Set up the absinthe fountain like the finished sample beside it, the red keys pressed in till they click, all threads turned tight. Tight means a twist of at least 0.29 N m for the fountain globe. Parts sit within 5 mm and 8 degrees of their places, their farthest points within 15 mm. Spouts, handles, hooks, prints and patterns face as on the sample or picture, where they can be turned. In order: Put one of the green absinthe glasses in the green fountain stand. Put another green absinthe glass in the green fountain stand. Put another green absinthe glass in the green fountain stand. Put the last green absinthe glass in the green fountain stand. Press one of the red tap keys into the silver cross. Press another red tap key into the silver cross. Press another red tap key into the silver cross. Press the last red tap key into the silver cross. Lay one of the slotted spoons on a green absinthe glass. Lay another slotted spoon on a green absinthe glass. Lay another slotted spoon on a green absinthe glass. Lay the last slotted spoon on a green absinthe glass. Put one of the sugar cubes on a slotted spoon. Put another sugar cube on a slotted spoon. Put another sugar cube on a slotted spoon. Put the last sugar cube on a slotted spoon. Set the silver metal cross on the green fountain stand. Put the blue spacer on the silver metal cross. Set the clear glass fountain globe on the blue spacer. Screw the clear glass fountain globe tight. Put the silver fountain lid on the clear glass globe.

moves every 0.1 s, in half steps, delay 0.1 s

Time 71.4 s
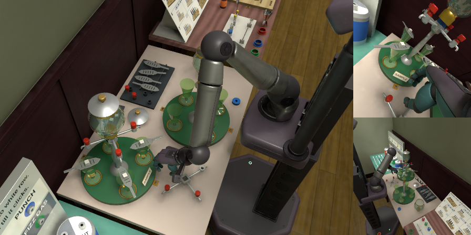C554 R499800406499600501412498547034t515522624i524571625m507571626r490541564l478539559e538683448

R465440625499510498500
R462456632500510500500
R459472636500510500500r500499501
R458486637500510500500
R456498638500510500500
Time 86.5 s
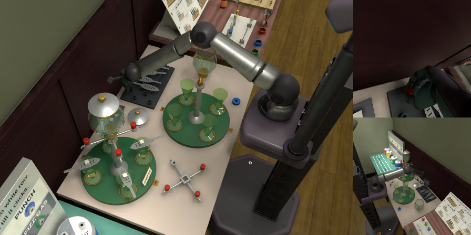C554 R448823526500600500459500591014t515531624i524561625m506559625r490540565l479539559e533717500

R527432464t500508498i499496499m500496498r500500497l501500497
R545426437500504500500
R562428414500504500500m500495498r500500497l500500498
R573434401500504500500t501509498r500501497l500501498
R580440397502506499500t501510497i499495498
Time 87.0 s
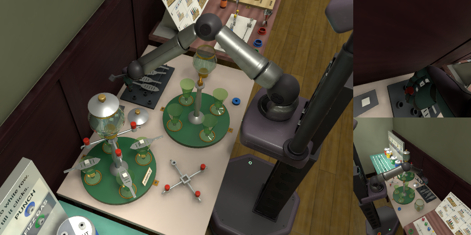C554 R452813520500600500461500592014t515531624i523560625m506559625r490540561l479539555e537704498

R582446393t501511497m500494498r500501498l500501498
R586450392499508498500
R589454393499508498500r500501498l500501499
R592456394499510498500l500501499
R594460393499512498500
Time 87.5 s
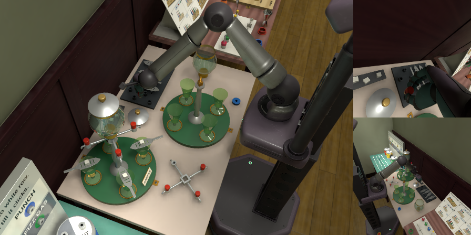C554 R469801498499600500465500594013t515531624i523560625m506559625r490541557l479540552e543687489

R595464394500514500500r499502499l500501499
R595470392500516500500
R594476390500518500500
R593484388499520498500
R588494384499524498500
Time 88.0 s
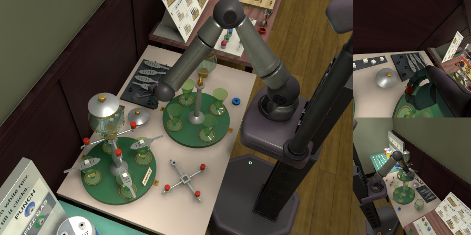C554 R485795479499600500472499596013t515531624i523560625m506559625r490543556l478542551e548677480

R583506383499528498500
R573520379499532498500
R562536377499536498500
R549552378499540498500
R537566381499542498500
